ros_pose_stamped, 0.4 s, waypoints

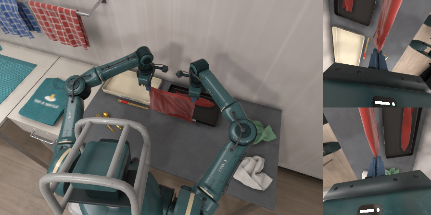R 547 -116 296, 1 0 -100, 100 6 1, 2. L 543 115 297, 0 0 -100, -100 -8 0, 2. Base. Camera -60 -192 1122, 52 21 -83, 34 -94 -3
right_pose: {position: {x: 0.5472, y: -0.1159, z: 0.2964}, orientation: {x: 0.685, y: 0.728, z: 0.001, w: 0.003}}
right_gripper: {position: 0.0016}
left_pose: {position: {x: 0.5432, y: 0.1153, z: 0.2972}, orientation: {x: 0.733, y: -0.680, z: 0.001, w: 0.002}}
left_gripper: {position: 0.0022}
base: {forward: 0.0000, left: 0.0000, turn_left: 0.000}

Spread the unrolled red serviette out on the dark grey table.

right_pose: {position: {x: 0.5474, y: -0.1163, z: 0.2972}, orientation: {x: 0.691, y: 0.723, z: 0.002, w: 0.005}}
right_gripper: {position: 0.0000}
left_pose: {position: {x: 0.5462, y: 0.1155, z: 0.2980}, orientation: {x: 0.728, y: -0.685, z: 0.004, w: 0.000}}
left_gripper: {position: 0.0000}
